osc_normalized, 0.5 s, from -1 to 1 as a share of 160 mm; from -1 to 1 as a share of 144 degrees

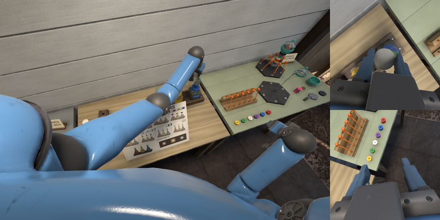R 447 -429 316, 58 -34 -74, -52 -86 -1, 68. L 760 -21 270, 42 -11 -90, -27 -96 -1, 43. Base. Camera 96 15 887, 49 12 -86, 24 -97 0

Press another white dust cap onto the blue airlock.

[0.000, 0.000, 0.000, 0.000, 0.000, 0.000, -0.45, 0.021, -0.138, 0.015, -0.002, 0.000, -0.006, 0.31, 0.000, 0.000, 0.000]
